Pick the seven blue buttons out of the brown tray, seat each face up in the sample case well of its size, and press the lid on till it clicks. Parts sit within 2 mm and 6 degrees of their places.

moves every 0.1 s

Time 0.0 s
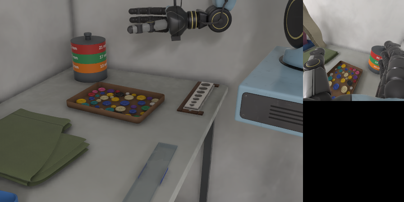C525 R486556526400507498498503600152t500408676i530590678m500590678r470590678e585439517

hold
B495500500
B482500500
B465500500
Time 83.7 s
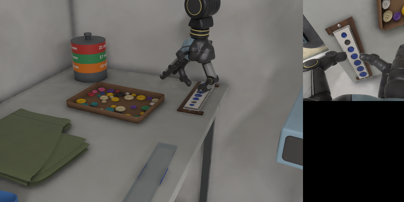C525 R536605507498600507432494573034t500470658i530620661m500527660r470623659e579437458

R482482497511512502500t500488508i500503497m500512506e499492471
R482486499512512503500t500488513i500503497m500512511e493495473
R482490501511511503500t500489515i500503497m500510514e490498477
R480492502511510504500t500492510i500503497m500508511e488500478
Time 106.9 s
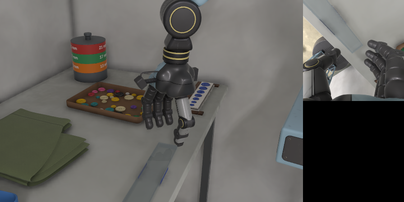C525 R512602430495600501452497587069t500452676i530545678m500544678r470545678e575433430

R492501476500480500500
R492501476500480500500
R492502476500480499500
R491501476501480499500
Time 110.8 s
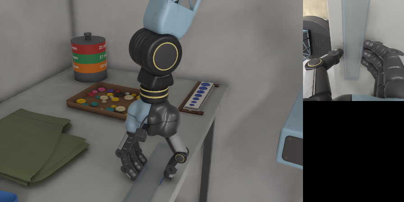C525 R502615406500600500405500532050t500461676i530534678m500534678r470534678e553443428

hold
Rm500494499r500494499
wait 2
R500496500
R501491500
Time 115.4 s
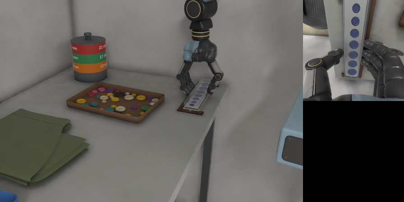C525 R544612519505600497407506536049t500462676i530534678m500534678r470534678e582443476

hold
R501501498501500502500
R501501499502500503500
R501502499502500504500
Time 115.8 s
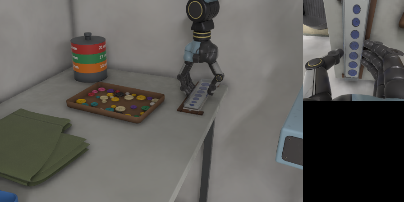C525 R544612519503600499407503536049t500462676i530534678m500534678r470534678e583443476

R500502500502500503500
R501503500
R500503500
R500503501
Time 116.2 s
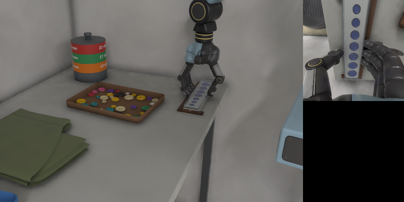C525 R544613518500600500407500536049t500462676i530534678m500534678r470534678e583442476

hold
hold
R500503500
R500505500t500516496i500492498m500491498r500491498
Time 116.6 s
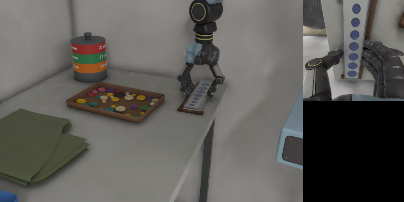C525 R544614519500600500407500536049t500462676i530534678m500534678r470534678e583443477

R500507500t500523494i500488498m500487497r500487497
R500508500t500524494i500488498
R500509500t500524493
R501510501
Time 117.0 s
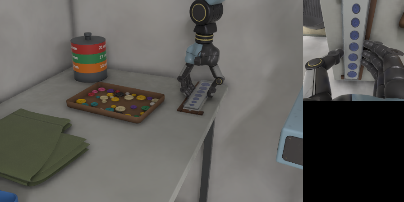C525 R544614519499600501407499536048t500462676i530533677m500533677r470533678e583443477

R501511501
R500512501
hold
hold
R501508500t500513497i500494499m500494499r500494499
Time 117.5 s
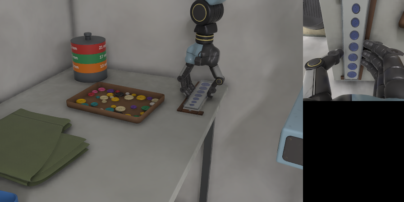C525 R544614519498600501407498536048t500461675i530533677m500533677r470533677e583443478

R501504500t500501500i500500501m500500501r500500501
R501501500t500499500i500501500m500501500r500501500
R501499500
R500499500t500499500i500501500m500501500r500501500
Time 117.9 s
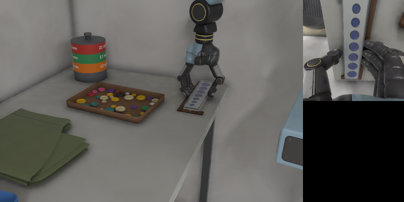C525 R544614519500600500407500536052t500460676i530535677m500535678r470535678e583443477

R500499500i500501500r500501500
Rt500495500i500505500m500505500r500505500
R500499501t500491500i500510500m500510500r500510500
R500497501t500488500i500512500m500513500r500512500
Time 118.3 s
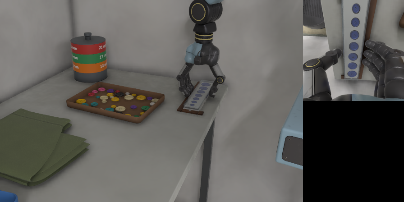C525 R544614519500600500407500536064t500454676i530541677m500541678r470541678e583443477

R500493500i500511500m500511500r500511500
R500485499t500495500i500507501
R501477499
R503469496503500503500
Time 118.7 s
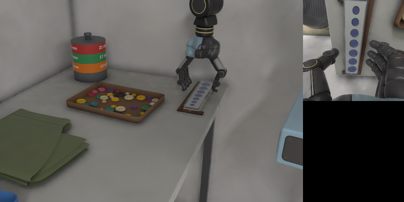C525 R544607519500600501407500536079t500448676i530550678m500550678r470550678e586440473

R505466493506500506500r500501500
R509468488511500509500
R510474487513500510500
R509478488511500509500
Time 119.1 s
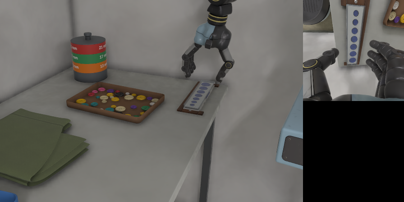C525 R547595515488598516408483535079t500447676i530550678m500550678r470550678e597431455

R506480492507500506500
R502487497504500503500
R501495499
hold
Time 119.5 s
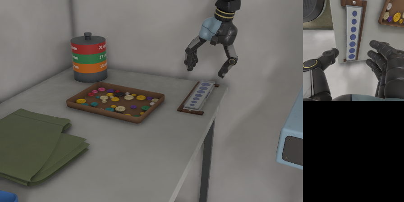C525 R548590513484596521409477533079t500447676i530550678m500550678r470550678e602429446

hold
hold
hold
hold
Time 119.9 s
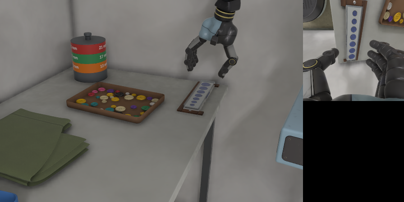C525 R548590513484596521408478534079t500447676i530550678m500550678r470550678e602429446

hold
hold
hold
hold
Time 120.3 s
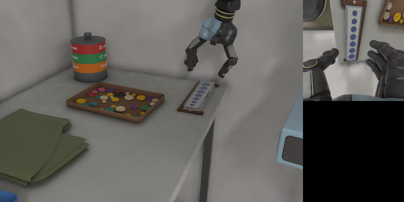C525 R548590513484596521408478534079t500447676i530550678m500550678r470550678e602429446

done
